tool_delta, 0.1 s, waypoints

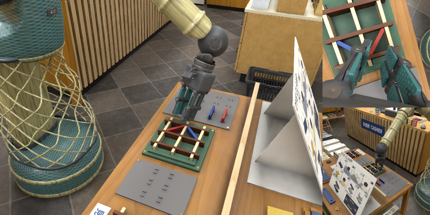R 81 505 680, -30 93 -21, -56 0 83, 28. Camera 575, 1 58 81, 100 -2 0

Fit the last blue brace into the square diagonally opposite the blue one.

R434504472513500467500
